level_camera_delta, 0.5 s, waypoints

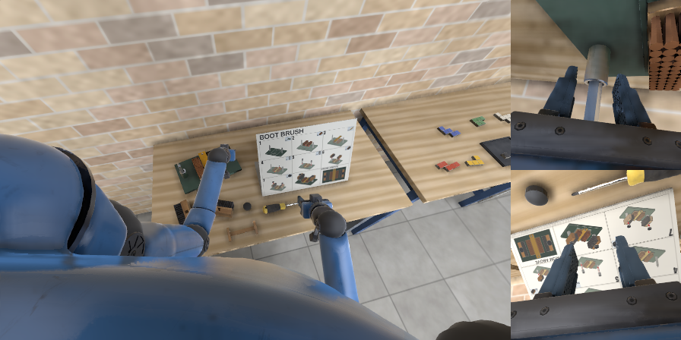R 198 728 299, -4 77 64, -100 0 -6, 48. L -132 813 577, 4 77 64, -100 1 5, 46. Base. Head 17 59. Camera 875, 0 86 51, 100 0 0

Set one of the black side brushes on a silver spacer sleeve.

R500500500 L500381492 B500500500
